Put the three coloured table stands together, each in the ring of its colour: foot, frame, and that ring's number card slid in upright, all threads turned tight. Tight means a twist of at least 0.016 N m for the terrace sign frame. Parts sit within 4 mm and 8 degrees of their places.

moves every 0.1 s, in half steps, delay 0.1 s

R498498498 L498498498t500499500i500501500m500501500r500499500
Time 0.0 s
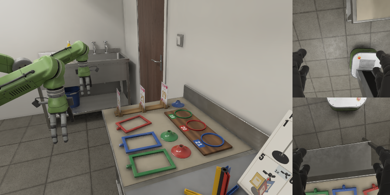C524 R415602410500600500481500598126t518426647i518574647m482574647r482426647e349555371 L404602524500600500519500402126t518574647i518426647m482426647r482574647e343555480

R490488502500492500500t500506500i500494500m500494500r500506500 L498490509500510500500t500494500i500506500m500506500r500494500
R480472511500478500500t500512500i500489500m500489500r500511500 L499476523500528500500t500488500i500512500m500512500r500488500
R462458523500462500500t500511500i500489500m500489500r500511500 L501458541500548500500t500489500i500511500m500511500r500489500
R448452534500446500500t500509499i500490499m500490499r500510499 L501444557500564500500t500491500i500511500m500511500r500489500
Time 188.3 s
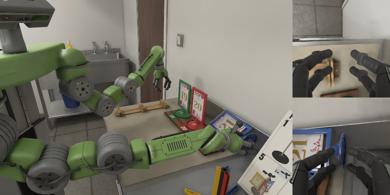C524 R598619407577541548546516413022t518481646i518519646m482519646r482481646e474589358 L527611545515598515594482529034t519525647i518475647m482475646r482525646e470584486

R508504506
Re507514505 Le502498502
hold
hold
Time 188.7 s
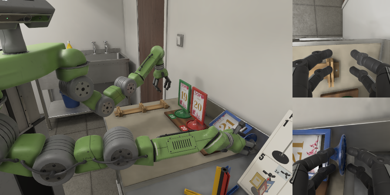C524 R601621408577541548546516413022t518481646i518519646m482519646r482481646e478588359 L527611545515598515594482529034t519525647i518475647m482475646r482525646e469584485

hold
R495496497t500502500i500498500m500498500r500502500
R495494497t500505500i500496500m500496500r500504500
hold
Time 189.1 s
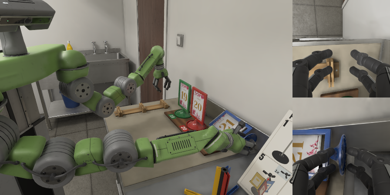C524 R601621408577541548546516413022t518481646i518519646m482518646r482481646e478589359 L527610544515598515594482529034t519525647i518475647m482475646r482525646e469584485

Rt500505500i500496500m500496500r500504500
Rt500505500i500496500m500496500r500504500
Rt500505500i500496500m500496500r500504500
Rt500499500i500496500m500496500r500504500
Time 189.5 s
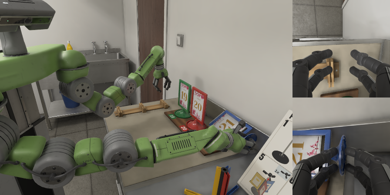C524 R601620408577541548546516413011t518487647i518514646m482514646r482486646e478589359 L527611545515598515594482529034t519525647i518475647m482475646r482525646e469584485

Ri500496500m500496500r500504500
Ri500496500m500496500r500504500
Ri500496500m500496500r500505500
R495496497i500496500m500496500r500499500
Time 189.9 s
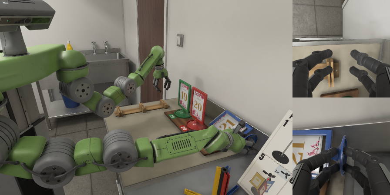C524 R601620408577541548546516413007t518487647i518509646m482509646r482490647e478589359 L527611544515598515594482529034t519525647i518475647m482475646r482525646e469584485

R493494495502500502500t500501499i500499499m500499499r500502499
R491490496504500501500t500508497i500491495m500491495r500511495
R490488494507500503500t500515493i500481489m500480488r500523488
R488482494511502502500t500522489i500471482m500469481r500532480
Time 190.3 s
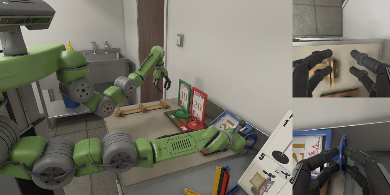C524 R601620408577541549546517413002t518488646i518506645m482507646r482491646e477589358 L527611544515598515594482529034t519525647i518475647m482475646r482525646e469584485

R486480493513500503500t500521488i500471481m500468479r500532479
R486476491515500505500t500520489i500472482r500531480
R488474490513500503500m500469480
R491486496509500502500
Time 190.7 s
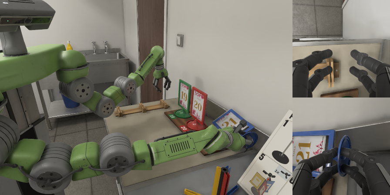C524 R599616407576539552545526415000t519491645i518503644m482506645r482493645e475591357 L527611545515598514594482529034t519525647i518475647m482475646r482525646e469584485

hold
R496498499
hold
hold
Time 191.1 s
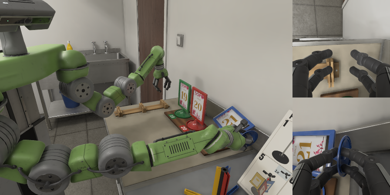C524 R598614407576537554545530416000t519491645i518503644m482506645r482493645e475591356 L527611545515598515594482529034t519525647i518475647m482475646r482525646e469584485

hold
R491492498
R487488495
R480482492
R474476492
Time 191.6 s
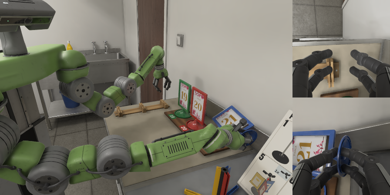C524 R596613406576538553545530416000t519491645i518503644m482506645r482493645e473592356 L527611545515598515594482529034t519525647i518475647m482475646r482525646e469584485

R471472490
R471472490
R473476490t499521488i500474483
R477480491
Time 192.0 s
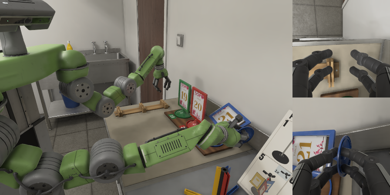C524 R592608404576538553545530416000t519491645i518503644m482506645r482493645e469594354 L527611544515598514594482529034t519525647i518475647m482475646r482525646e469584486

R484486493
R489490496
hold
hold
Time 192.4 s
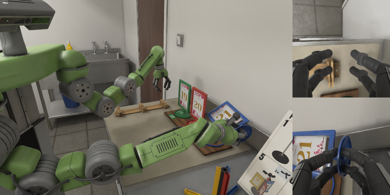C524 R588605403576538553545530416000t518491645i518503644m482506645r482493645e466595354 L527611544515598515594482529034t519525647i518475647m482475646r482525646e470584486

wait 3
R498498498
hold
hold
R498496498
R498492498 L498492498
R498486498e504492501 L498486498e502490500
R498476498e504486501 L497476497e502482500
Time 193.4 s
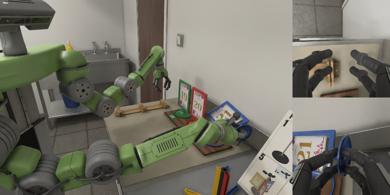C524 R588605403576538554545530416000t518491645i518503644m482506645r482493645e466595354 L527610545515598515594482529034t519525647i518475647m482475646r482525646e470584486

R498472498e504482501 L497472497e502478500
R496474499e502480502 L497476497e502480500
R496480499e502480500 L498480498e502484500
R498482498e502480500 L498480498e502484500
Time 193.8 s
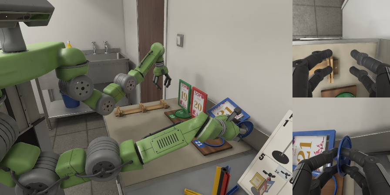C524 R589600403576537553545530416000t518491645i518503644m482506645r482493645e466591354 L527606544515598515594482529034t519525647i518475647m482475646r482525646e470579485

R498482498e502480500 L498480498e502484500
R497478497e502480500 L496478499e502482500
R495480497e502482500 L496480499e500484500
R496480499e502482500 L498480498e502484500
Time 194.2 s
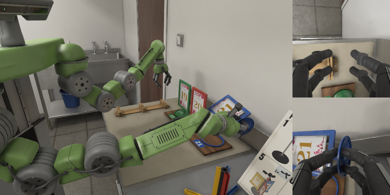C524 R589597403576538554545530416000t518491645i518503644m482506645r482493645e466587354 L527602544515598515594482529034t519525647i518475647m482475646r482525646e470575486

R498482498e502482502 L497482497e502486500
R498480498e504482501 L497480497e502484500
R498480498e502482500 L498480498e502484500
R498482498e502482500 L498482498e502486500
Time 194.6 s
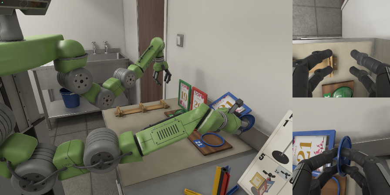C524 R589593403576538554545530416000t518491645i518503644m482506645r482493645e466584354 L527598544515598515594482529034t519525647i518475647m482475646r482525646e470572485

R496482499e502482500 L496482499e502486500
R496480499e502482500 L496480499e502484500
R496480499e502482500 L498480498e502484500
R497480497e502482500 L497480497e502484500
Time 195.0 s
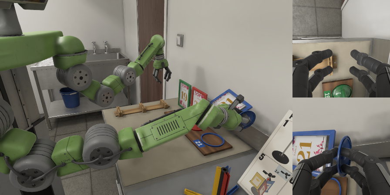C524 R589589404576538554545530416000t518491645i518503644m482506645r482493645e466580354 L527594545515598515594482529034t519525647i518475647m482475646r482525646e470568486

R497482497e502482500 L497482497e502484500
R498480498e502480502 L498480498e502484500
R496480499e502482502 L498480498e502484500
R496482499e502482502 L498482498e502486500
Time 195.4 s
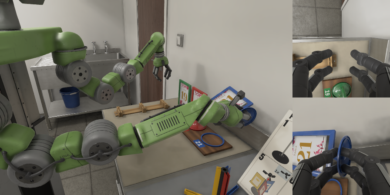C524 R589586403576538553545530416000t518491645i518503644m482506645r482493645e466576354 L527591544515598515594482529034t519525647i518475647m482475646r482525646e470564486

R498480498e502482502 L496480499e502484500
R498480498i500474484e504482501 L495480497e502484500
R498480498e502482500 L497482497e502486500
R495484497e502484500 L498484498e502486500
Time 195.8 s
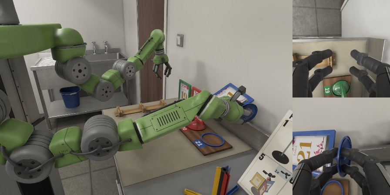C524 R589582404576537554545530416000t518491645i518503644m482506645r482493645e466573354 L527587544515598515594482529034t519525647i518475647m482475646r482525646e470561486

R495482497e502484500 L498482498e502486500
R498484498e502484500 L496482499e502486500
R498482498e504482501 L497482497e502486500
R496482499e502482502 L498482498e502486500
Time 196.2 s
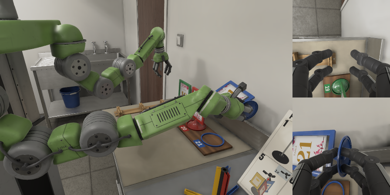C524 R588579403576538554545530416000t518491645i518503644m482506645r482493645e466570354 L527584544515598515594482529034t519525647i518475647m482475646r482525646e470558486

R496482499e502484500 L498482498e502486500
R498482498e504484501 L496482499e502486500
R498482498e504484501 L495482497e502488500
R495486497e502486500 L497484497e502490500
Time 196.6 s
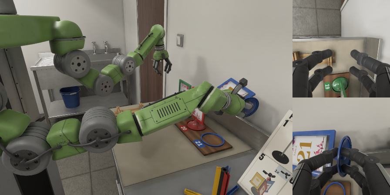C524 R589575404576537554545530416000t518491645i518503644m482506645r482493645e466566354 L527581545515598515594482529034t519525647i518475647m482475646r482525646e470554486

R495486497e502486500 L498486498e502488500
R498482498e502484502 L498484498e502486500
R498480498e504484501 L498482498e502486500
R496486499e502486500 L497484497e502490500
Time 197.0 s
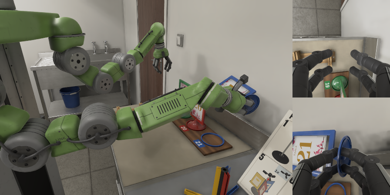C524 R589572403576537553545530416000t518491645i518503644m482506645r482493645e466563354 L527578545515598515594482529034t519525647i518475647m482475646r482525646e470551486

R495486497e502486500 L495484497e502490500
R498488498e502486500 L495486497e502490500
R498484498e504486501 L498486498e502488500
R496486499e502488502 L498488498e502490500
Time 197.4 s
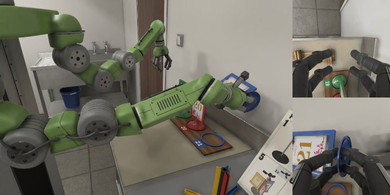C524 R589570403576538554545530416000t518491645i518503644m482506645r482493645e466561354 L527575544515598515594482529034t519525647i518475647m482475646r482525646e470549485

R495484497e502486500 L498484498e502488500
R495484497e502484500 L496482499e502488500
R498484498e504484501 L495484497e502488500
R498486498e504486501 L495486497e502490500
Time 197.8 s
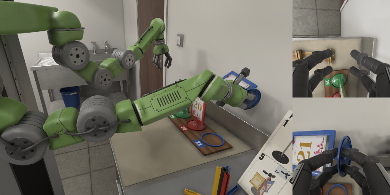C524 R589567403576538554545530416000t518491645i518503644m482506645r482493645e466558354 L527572545515598515594482528034t519525647i518475647m482475646r482525646e470546486

R498486498e502488502 L498488498e502490500
R496486499e502488500 L498484498e502488502
R496488499e502488500 L497486497e502490500
R495484497t500522487m500470481e502486500 L497484497e502490500
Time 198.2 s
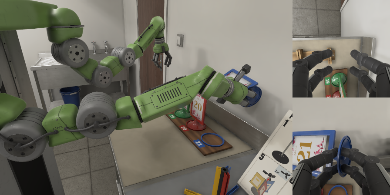C524 R589565403576537553545530416000t518491645i518503644m482506645r482493645e466556354 L527570545515598515594482529034t519525647i518475647m482475646r482525646e470543486

R495486497e502486500 L498488498e502490500
R498484498e504486501 L498484498e502488502
R498488498e504488501 L495488497e502492500
R498488498e502488502 L495488497e502492500
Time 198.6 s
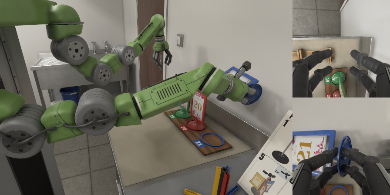C524 R589562403576538554545530416000t519491645i518503644m482506645r482493645e466553354 L527567544515598515594482529034t519525647i518475647m482475646r482525646e470541486

R495488497e502488500 L498486498e502490500
R495486497e502488500 L498486498e502490502
R496488499e502490502 L495488497e502492500
R498490498e504490501 L495490497e502494500
